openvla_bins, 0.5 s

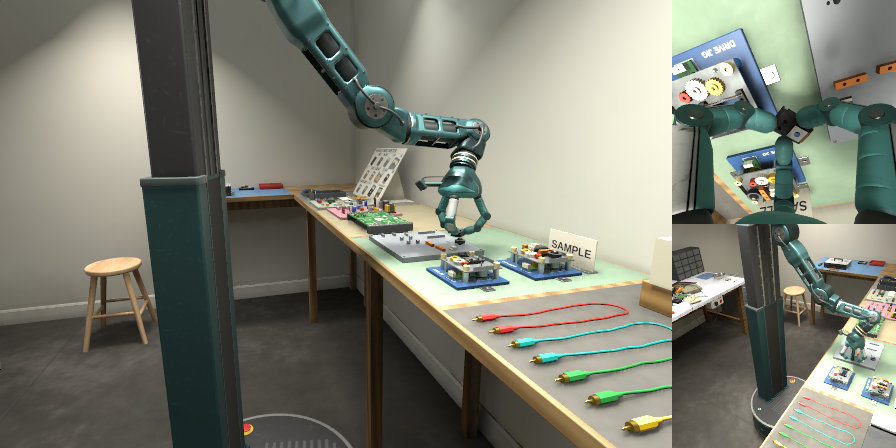R 290 25 922, 0 98 19, 56 -16 81, 24, tips 0 -17 133, 19 11 136, -19 11 136. Base. Camera 277, -2 -98 -20

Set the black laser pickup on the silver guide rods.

124 144 79 130 221 150 16 128 128 128 128 128 128 128 128 128 128 128 128
